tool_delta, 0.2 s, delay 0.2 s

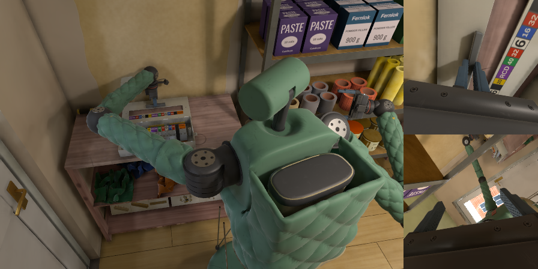R 615 867 1057, -99 -5 13, -10 92 -37, 110. L -306 1102 1374, 0 100 0, 15 0 -99, 11. Base. Camera 1139, -2 71 71, 100 2 0

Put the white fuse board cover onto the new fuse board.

R500500500500500500500 L500509424500500500489 B500500500
